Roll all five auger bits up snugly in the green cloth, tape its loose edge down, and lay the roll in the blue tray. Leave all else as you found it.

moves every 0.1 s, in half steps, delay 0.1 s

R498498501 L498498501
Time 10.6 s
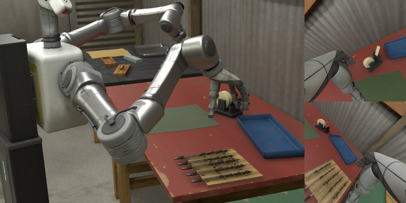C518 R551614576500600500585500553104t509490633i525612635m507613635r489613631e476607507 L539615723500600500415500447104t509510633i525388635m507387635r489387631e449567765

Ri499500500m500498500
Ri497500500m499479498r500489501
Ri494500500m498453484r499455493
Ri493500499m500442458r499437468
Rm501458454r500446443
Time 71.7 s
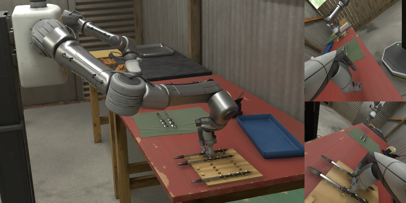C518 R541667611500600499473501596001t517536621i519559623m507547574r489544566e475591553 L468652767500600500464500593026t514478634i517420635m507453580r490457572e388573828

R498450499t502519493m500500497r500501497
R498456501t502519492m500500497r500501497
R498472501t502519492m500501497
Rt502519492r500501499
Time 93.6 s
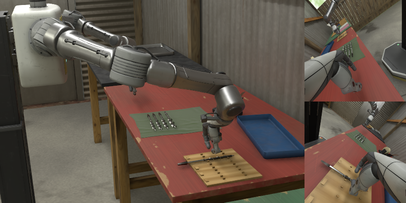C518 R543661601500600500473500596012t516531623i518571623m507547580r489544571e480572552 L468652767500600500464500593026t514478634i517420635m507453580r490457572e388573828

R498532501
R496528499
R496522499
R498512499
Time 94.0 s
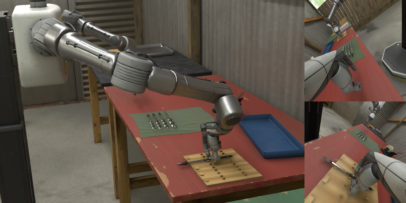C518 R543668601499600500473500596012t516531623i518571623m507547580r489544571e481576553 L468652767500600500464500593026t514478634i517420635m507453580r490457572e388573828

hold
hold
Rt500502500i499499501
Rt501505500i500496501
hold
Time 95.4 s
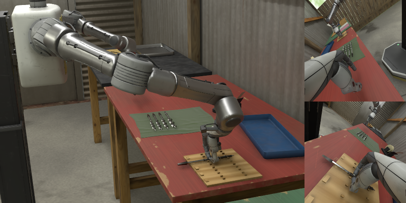C518 R543669601500600500473500596000t518538623i519561624m507547580r489544571e481577554 L468652767500600500464500593026t514478634i517420635m507453580r490457572e388573828

R498498499t502522491i503482490r500500497
R498488501t502520491m500500497r500500497
R498476501t502520491m500500497r500500497
R498462501t502520491i503482490m500500497r500500497
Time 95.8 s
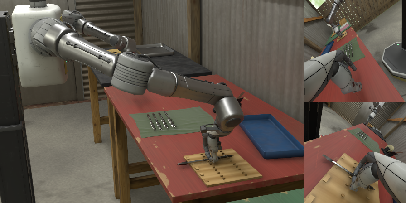C518 R543668601499600500473500596000t518541622i520560623m507547576r489544568e481577553 L468652767500600500464500593026t514478634i517420635m507453580r490457572e388573828

R498454499t502520491m500500497r500501497
R498452499t502520490i503482489m500500497r500501497
R498456501t502520490m500500497r500501497e501474496
R498472499t502520490m500500497r500501497
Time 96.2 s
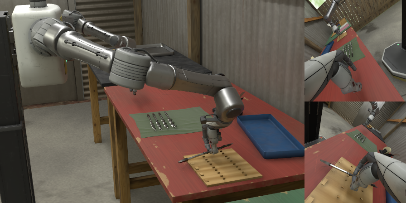C518 R543660601500600500473500596000t518541622i520560623m507547572r489545564e480572551 L468652767500600500464500593026t514478634i517420635m507453580r490457572e388573828

Rt502520490m500501497
R498498499t502520490r500501498
Rt502520490m500501499
R497494503499500502500t502520490
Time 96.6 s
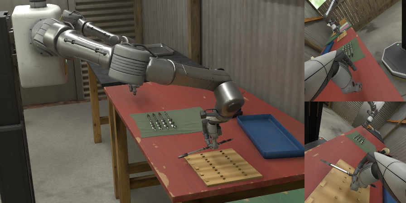C518 R543657601500600500473500596000t518541622i520560623m507548568r489546561e480570551 L468652767500600500464500593026t514478634i517420635m507453580r490457572e388573828

R491480516500508508500t502520490
R482466532497516516500t502520490
R474464546499524516500t502520490
R466472559500530513500t502520490
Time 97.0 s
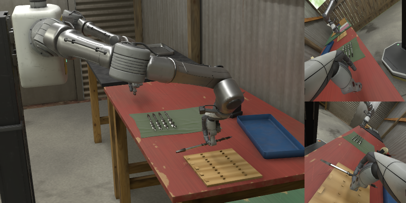C518 R541653604494600499479499598000t518541622i520560623m507548568r489546560e480568551 L468652767500600500464500593026t514478634i517420635m507453580r490457572e388573828

R460484565502532507500t502520490
R457494569504534499500t502520490e482478482
R455498568505536497500t502520490e482474482
R455498568505536497500t502520490
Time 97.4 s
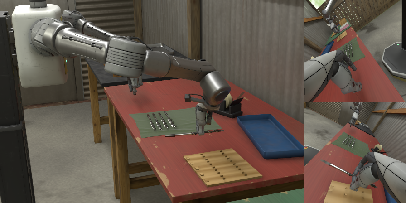C518 R534650618488599502502498600000t518541622i520560623m507548568r489546560e477564547 L468652767500600500464500593026t514478634i517420635m507453580r490457572e388573828

R455498568506536495500t502520490
R457500569506536495500t502520490
R457498567506534495500t502520490
R456498564505530497500t502520490e486542490 Le504502499
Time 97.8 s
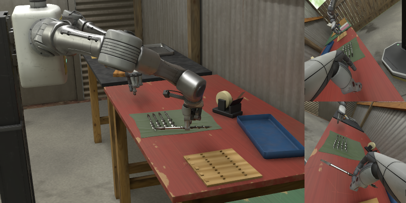C518 R525650632492599507528495596000t518541622i520560623m507548568r489546560e474559545 L468652767500600500464500593026t514478634i517420635m507453580r490457572e388573828

R453498565507530498500t502520490e477584487
R455500566507534496500t502520490e475604493
R454500570506536493500t502520490e478616504
R456500570506536493500t502520490
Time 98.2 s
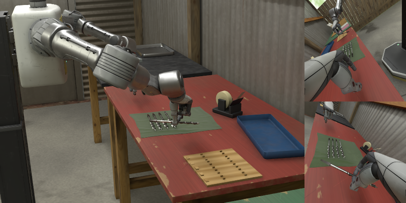C518 R516650646495599512549492587000t518541622i520560623m507548568r489546560e471572543 L468652767500600500464500593026t514478634i517420635m507453580r490457572e388573828

R456500570506538495500t502520490
R456498570506538495500t502520490
R456498570504536495500t502520490
R456500570503536497500t502520490
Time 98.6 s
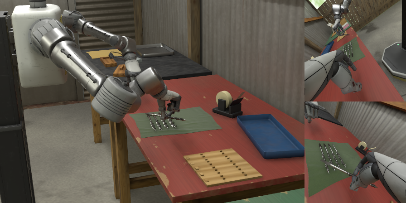C518 R508650661502599516570487570000t518541622i520560623m507548568r489546560e468598549 L468652767500600500464500593026t514478634i517420635m507453580r490457572e388573828

R456502570503536497500t502520490
R454500572503536497500t502520490
R454500572503536497500t502520490e495598615
R454500572503536497500t502520490e492586625
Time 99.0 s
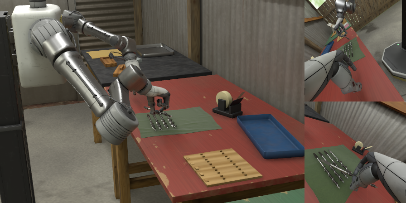C518 R499649676509598518586484549000t518541622i520560623m507548568r489546560e467622568 L468652767500600500464500593026t514478634i517420635m507453580r490457572e388573828

R454504570503536497500t502520490e485578629
R454506572503536497500t502520490e477568633
R459526561501530496500t502520490e471554606
R468554545501522498500t502520490e464540566
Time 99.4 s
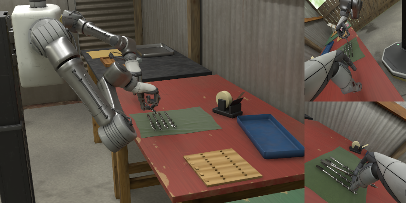C518 R490650691515597518595481523000t518541622i520560623m507548568r489546560e463638594 L468652767500600500464500593026t514478634i517420635m507453580r490457572e388573828

R482572524501512498500t502520490e466526523
R491572508t502520490e474514496
R497560497500500500500t502520490e483506487
R499544496t502520490e489504488
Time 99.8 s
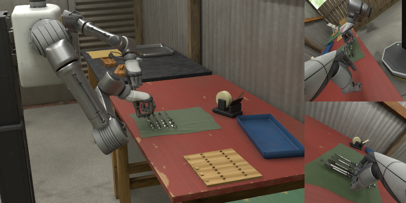C518 R486663698519597516597479513000t518541622i520560623m507548568r489546560e456645602 L468652767500600500464500593026t514478634i517420635m507453580r490457572e388573828

R499524498t503520490e495500494
Rt503520490
Rt503520490
Rt503520490
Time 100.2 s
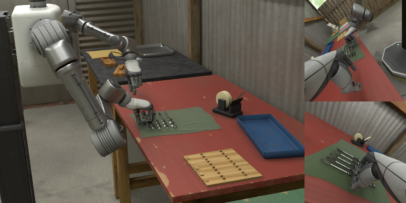C518 R486670698518597516597479513000t518541622i520560623m507548568r489546560e455645600 L468652767500600500464500593026t514478634i517420635m507453580r490457572e388573828

Rt503520490
Rt503520490
Rt503520490
R501498496t503520490
Rt503520490
Rt503520490
Rt503520490
Rt503520490
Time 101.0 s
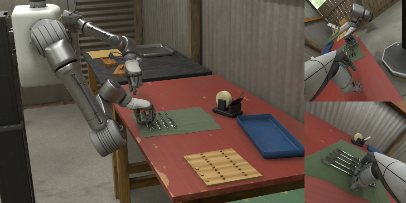C518 R486670698518597516597480513000t518541622i520560623m507548568r489546560e455645600 L468652767500600500464500593026t514478634i517420635m507453580r490457572e388573828

Rt502514494i502487493
R497498497t501504498i501496498
R495498496t500499500i501500500
R494498498i500501500
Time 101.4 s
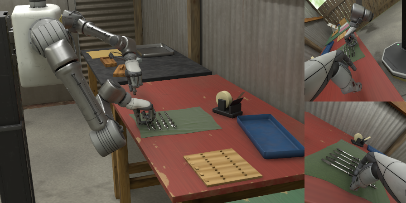C518 R486670698518597516597479513000t518540622i519561623m507548568r489546560e455645600 L468652767500600500464500593026t514478634i517420635m507453580r490457572e388573828

R494494498t500499500i500501500
R495482496t500499500i500502500
R497468495498498501500t499496500i499504500m500500501r500500501
R500456492488492505500t499493500i499507500m500499506r500498505
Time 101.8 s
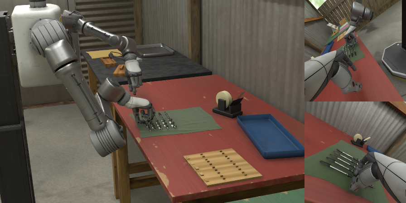C518 R485667697518597516597480513000t518539622i520562623m507548568r489546560e454645600 L468652767500600500464500593026t514478634i517420635m507453580r490457572e388573828

R502450486481486509500m500498508r500497507e542480519
R502452486478486510500m500498508r500497507e547478518
R501462488483488509500m500500506r500499506
R498478493m500501504r500500504
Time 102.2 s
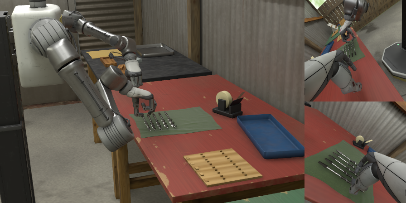C518 R485658695511599505596488524008t517533622i519569623m507546577r489543567e461642603 L468652767500600500464500593026t514478634i517420635m507453580r490457572e388573828

Rr500501503
R499498498498500499500
Rm500500501
hold
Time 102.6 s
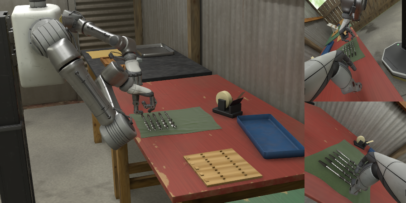C518 R485656694510599502596490526009t517533622i519569623m507547579r489544571e463641604 L468652767500600500464500593026t514478634i517420635m507453580r490457572e388573828

Ri499500501
Rt499496503i498505505
Rt496484511i497520512
Rt494468512i498530511
Rt494464507i499532505
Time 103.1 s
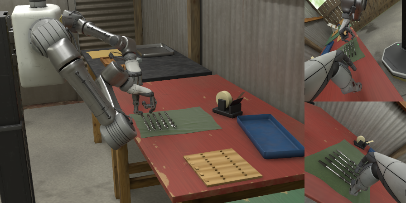C518 R485656694510599502596490526018t515528627i516577630m507547580r489544571e464641604 L468652767500600500464500593026t514478634i517420635m507453580r490457572e388573828

Rt496474500i501520500
Ri501512498
Rt499494499
Ri500503499
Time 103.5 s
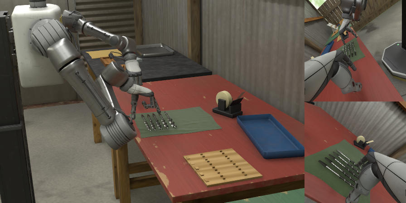C518 R485656694510599502596490526069t509492634i516609635m507547580r489544571e464641604 L468652767500600500464500593026t514478634i517420635m507453580r490457572e388573828

hold
R498500493500492500500t501506501i500493501 L498498491t501497500i500502500
R498500485500478500500t501510501i500489501 L500502479500502500500t501496500i500504500
R496500478499468502500t502512501i500487501 L501504467500504500500t501496500
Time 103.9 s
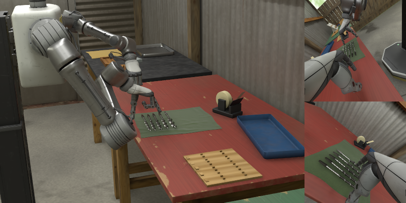C518 R485656694510599502595490528071t509491633i516610635m507547580r489544571e464640603 L468652767500600500464500593025t514478634i517420635m507453580r490457572e388573828

R497500474499464502500t502510500i500489500 L503504463500504500500i499504500
R497500474499462502500t502510500i500490500e524458432 L501502463500504500500t500497500i500503500m500500499r500500499
R497500476498462501500t502510500i500490500 L500504465501506498500t501489498i501510498m500500497r500500497
R497500476498462501500t502510500i500489500 L500504465t500499500i500501500m500501500r499500500
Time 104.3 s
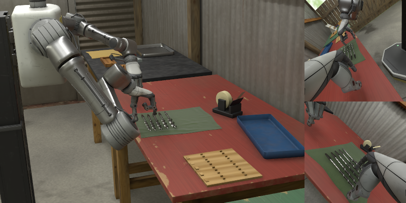C518 R485657689508600503585491551049t511505634i516594635m507547580r489544571e467634590 L469653760500600500467500594019t515474634i516424635m507453580r490457571e392577827

R497500476499462504500t502510500i500489500 L500504465500504500500t500496499i500505499m500501500r499500500
R497500476499462504500t502509500i500489500 L501504463500504500500t499505501i499496501m500500502r500500502
R497500476499462502500t501508500i500495500 L503504463500504500500
R499500477499464502500t501507500i500495500 L501504463500504500500e526518491
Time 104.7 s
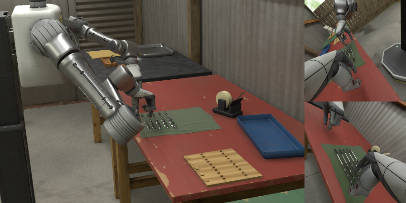C518 R484657685506600503568494573030t513517634i516581636m507547580r489544571e471624578 L469655753500600500470500595012t515469633i517429635m507454579r489457571e395582826

R499500477498464501500t501503500i500499500 L500504465500506500500
R497502476498462501500t500504499i501490498m500500499r500500499 L500504465
R496502478499462504500t500499500i500498500m499500500r500499500 L500504465500504500500
R496502478499462504500t500502500m500500501 L500504465501504498500
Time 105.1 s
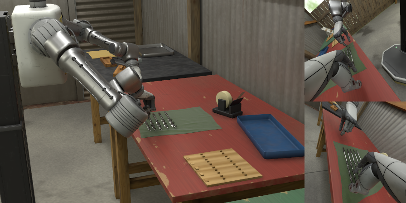C518 R484658680505600503545496589021t514524634i517576635m507547580r489544571e475613568 L470656745500600500473500596017t515473634i516426635m507453580r489457572e400586824

R497500476497462503500t500507499i500496499m500500499r500500499e528428475 L502504465501504498500
R497500476498462501500t502518496i502484496m500500497r500500497e530426482 L501504467500504500500
R496500478498462501500t500501500i499501500m500500501r500500501e529430488 L500504465500506500500
R496502478497462503500m500500502r500500502 L500504465
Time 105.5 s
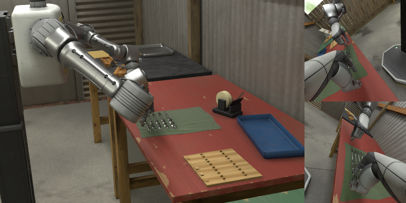C518 R483658675503600502519498598010t516531633i517568634m507547579r489543570e480599562 L470657738500600500476500597017t515473634i516426635m507453580r489457572e404591822

R498502479497462503500 L500504465500504500500
R498500479499464504500 L499504468500504500500
R497500480497468503500 L500504471498504499500
R496500486498476501500 L500502477
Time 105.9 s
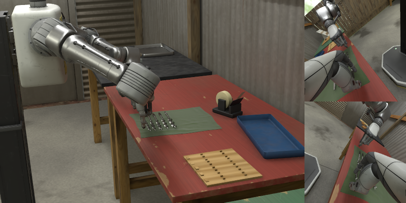C518 R483659671501600501491499600017t515527634i516574635m507547580r489543572e485585561 L471658731500600501479499598017t515473634i516426635m507453580r489457572e409595819

L499500489
hold
R498498499
hold
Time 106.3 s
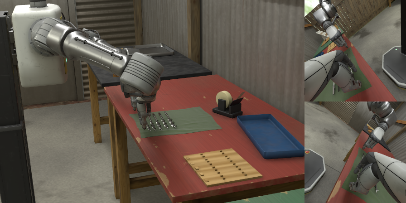C518 R483659669500600500481500598018t515527634i516574635m507547580r489543572e488580562 L471659728500600500480500598017t515473634i516426635m507453580r489457572e411597817

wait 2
R498500501 L498500501
hold
L498500501
hold
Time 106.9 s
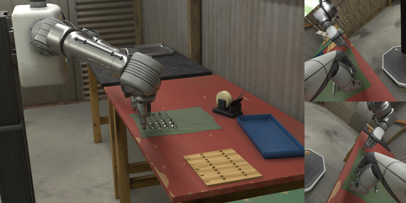C518 R483659669500600500481500598018t515527634i516574635m507547580r489543572e488580562 L471659728500600500480500598017t515473634i516426635m507453580r489457572e410597817

hold
R499516502 L498516499
R501534504 L498532499
R503536505 L498534499
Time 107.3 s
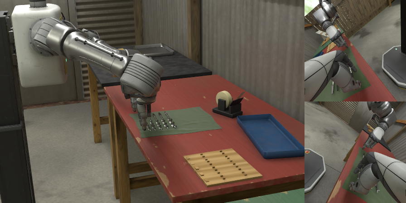C518 R483661670500600500481500598018t515527634i516574635m507547580r489543572e488581563 L471661728500600500480500598017t515473634i516426635m507453580r489457572e410597817

R501528504 L498528499
R498522499 L496522499
R498518499 L496518499
L498510499
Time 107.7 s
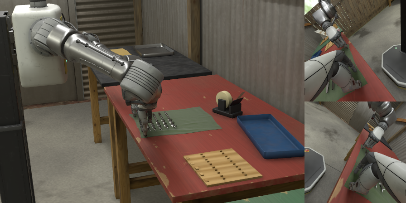C518 R483667670500600500481500598018t515527634i516574635m507547580r489543572e487586564 L471667728500600499480500598017t515473634i516426635m507453580r489457572e409601816

R498504499
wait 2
Rt500503500i500498500 L498504499t501496500i500502500
R498504501t501504500i500497500 L499502498t501495500i500503500
hold
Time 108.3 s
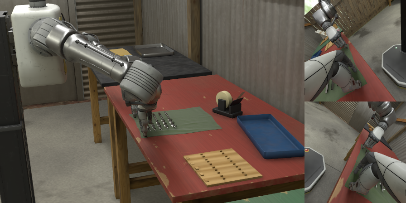C518 R483668670500600500481500598017t515527634i516574635m507547580r489543572e487586564 L471668728500600499480501598016t515472634i516426635m507453580r489457572e409602816

R499504504t501504500i500496500 L499502496t501495500i500504500
R499504504 L500502494
R496504505t500503500i500496500 L500502494t501496500i500504500
R496504505t500504500i500496500 L500502494t501496500i500504500
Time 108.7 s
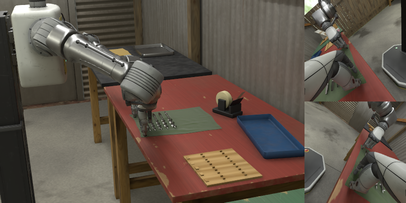C518 R483668671500600500481500598012t515530634i516570635m507547580r489543572e488587565 L471668727500600499480501598009t516467634i517430635m507453580r489457572e410602815

R496504505 L500502494t501496500
R496504505t500504500i500497500 L499502496t501496500i500503500
R496504505t501504500i501497500 L497502495t501495500i500503501
Rt501505500i501497500 L497502495t501495500i500503501
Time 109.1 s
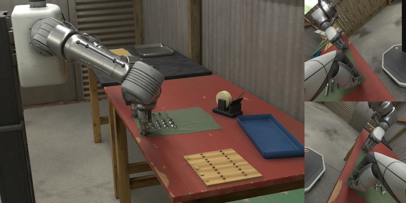C518 R483668673500600499481501598008t515532634i517565635m507547580r489543572e488588566 L471667726500600500480500598004t516464634i517434635m507453580r489457572e410603815

R497504503t501505500i500497501 L499504496t501495500i501504500
Rt501505500i500497501 L499504498t501495500i501505500
Rt501506500i500496500 Lt501495500i501505500
Rt501505500i501494500 Lt501495500i500505500
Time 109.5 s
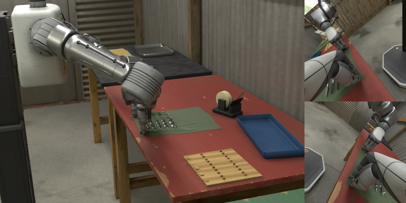C518 R483667673500600500481500598002t516536635i517561636m507547580r489543572e488588567 L471667725500600499480501598000t517458635i518439636m507453580r489457572e411603814

R498504499t501505500i501494500 L498502501502500501500t501495500i501506499
R502496499t501506500i501493499 L501494502t501494500i501507499
R505484497t501506500i501492498 L505484504t501493498i501508498r500500499
R506476500t501506500 L507476504t502483493i503519493m500500497r500500497
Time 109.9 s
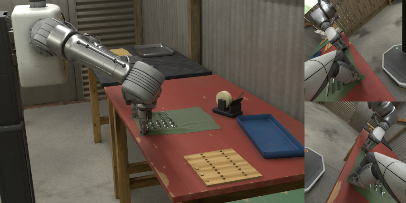C518 R483667673500600500481500598000t517541635i518557636m507547580r489543572e488588567 L472667725500600500480500598000t517455636i518441637m507453580r489457572e411603814

R506476500t501508499i500497499 L505476504t503472488i505528488
R502486499t502513496i502488496m500500499r500500499 L501484502t504470487i506530486m500500496r500500497
Rt503522491i504478491m500500496r500500497 L500494500t504470487m500500497r500500497
R500498500t504529487i506470486 Lt504470487m500500497r500500497
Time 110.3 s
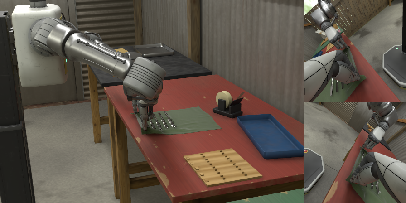C518 R485663673500600500481500598000t517542636i518558636m507547580r489543571e489584566 L473663726500600500480500598000t517456635i518443636m507453577r489457568e412600815

Rt504530487m500500496r500500497 Lt504470487m500500497r500500497
Rt504530487m500500497r500500497 Lt504470487m500500497r500500497
Rt504530487m500500497r500500497 Lt504470487m500500497r500499497
Rt504530487m500500497r500500497 Lt504470487m500500497r500499497
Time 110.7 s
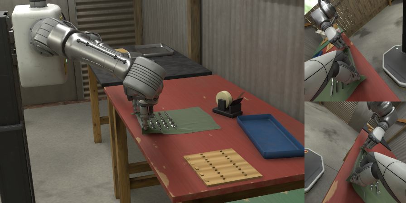C518 R485663673500600500481500598000t517542635i518557636m507547575r489543567e489584566 L473663726500600500480500598000t517456635i518443636m507453573r489456564e412600815

Rt504530487m500500497r500501497 Lt504470487m500500497
R508492500498500506500t504534484i507466483m500500497r500501497 L510490503499500504500t505465484i507534483m500499497r500499498
R526476504498500514500t504536483i507465482m500500497r500501497 L531476509498500514500t505464483i507535482
R550464507496500522500t505536482i507465481m500500497r500501497 L556466515496500522500t505464482m500499498r500499499
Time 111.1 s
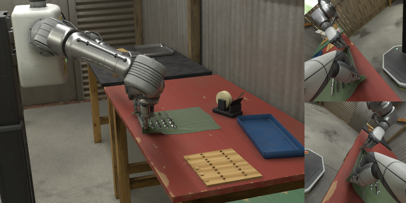C518 R486662673497600499481500598000t517542636i518556636m507547571r489544563e490583567 L474662726498600500480500598000t517455635i518443636m507452569r489455561e413600815

R572460511494500527500t505538482i507465481m500501498 L576462518494500527500t504464482i507535481m500499499r499498499
R581466514493500529500t505538482m500501498r500501499 L582468518493500529500t505464482
R581478516495500525500t505538482m500501499r500502499 L583478516495500525500t504465482
R573492515495500524500t505538482 L575492514496500522500t504465483
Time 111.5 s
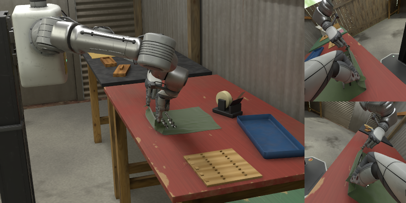C518 R501655676478598496481500598000t517542636i518556636m507548568r489545561e499567576 L490655730478597495480500598000t518454635i518442636m507451568r489453560e428593811

R567502514496500522500t505538482 L567504514498500520500t504466483
R559512511496500520500t505538482 L559514513499500518500t504466483
R552518509495500515500t505538482 L553518511497500516500t504466483
R545520509497500512500t505538482 L545520509499500512500t504466483
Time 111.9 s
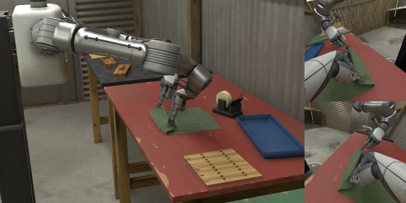C518 R515657678463593493481500598000t517542636i518556636m507548568r489547560e502574586 L504657733463593492481500598000t518454635i518442636m507451568r488453560e442594801

R539520508498500508500t505538482e510528551 L539520508500500508500t504466483
R532522505t505538482e506524542 L533520508501500502500t504466483
R525522505500500494500t505538482e505516531 L527522506502500494500t504466483
R518520503502500486500t505538482 L518520503504500487500t504466483
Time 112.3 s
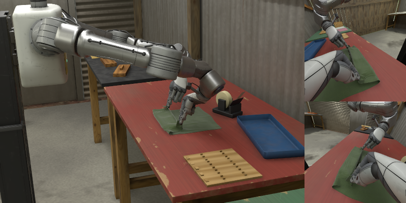C518 R523661680459591492481500598000t517542636i518556636m507548568r489547560e504579595 L512661735459591492481500598000t518454635i518442636m507451568r488453560e450595791

R508514502504500480500t505537482 L506516502506500481500t504466483
R500510500503500482500t505537482 L500508500503500482500t504466483
Rt505538482 L498502499501500490500t504466483
Rt505538482 Lt504466483
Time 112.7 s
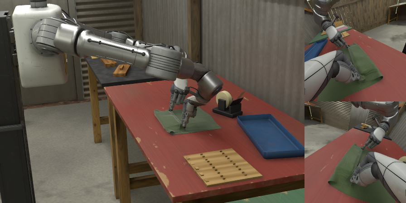C518 R525665681469595494481500598000t517542636i518556636m507548568r489547560e504580595 L515664735469595494481500598000t518454635i518442636m507451568r488453560e449597792

Rt505538482 Lt504466483
Rt505537482 Lt504466483
R499498498t504535484i506467483 L498498501t504468485i507533483r500501501
R497498495t501518492i502486494m500499504r500498504 L495500503t501486493i503516493m500501504r501502504
